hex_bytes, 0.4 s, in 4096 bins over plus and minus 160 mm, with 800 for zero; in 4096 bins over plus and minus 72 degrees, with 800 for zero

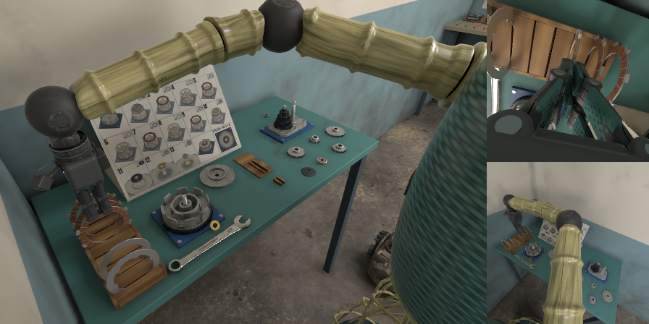R -318 464 449, 0 100 0, -66 0 75, 3. Base. Camera 597, 0 60 80, 100 1 0

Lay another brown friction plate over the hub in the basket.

6547156836A883F797FFF800800800
